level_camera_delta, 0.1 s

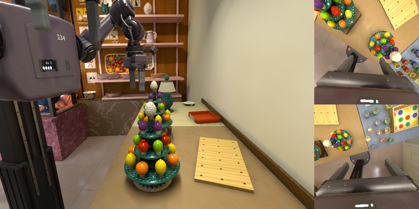R -144 -62 296, 0 100 0, -24 0 -97, 110. L -83 85 631, 0 100 0, 50 0 -86, 79. Base. Camera 1290, -1 25 97, 100 2 0

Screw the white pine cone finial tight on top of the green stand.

done
